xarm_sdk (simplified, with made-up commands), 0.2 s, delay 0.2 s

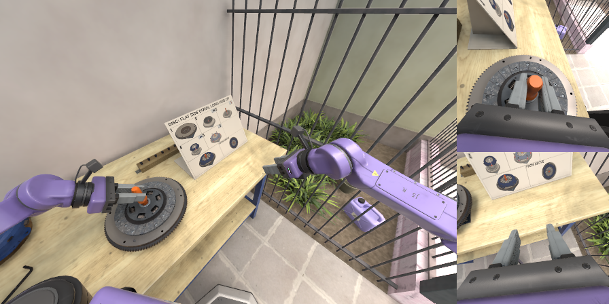R 508 -69 1036, 45 54 -71, 77 -64 0, 49. L 345 350 991, 52 -59 -61, -75 -66 0, 24. Base. Camera 131 15 1427, 72 14 -68, 19 -98 0
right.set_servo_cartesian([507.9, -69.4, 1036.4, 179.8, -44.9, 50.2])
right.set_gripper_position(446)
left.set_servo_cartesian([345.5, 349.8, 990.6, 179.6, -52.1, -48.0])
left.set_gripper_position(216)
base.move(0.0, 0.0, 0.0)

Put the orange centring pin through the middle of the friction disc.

right.set_servo_cartesian([508.1, -69.1, 1036.4, 179.8, -44.9, 50.2])
left.set_servo_cartesian([345.6, 351.3, 977.9, 179.9, -52.0, -48.2])
left.set_gripper_position(0)
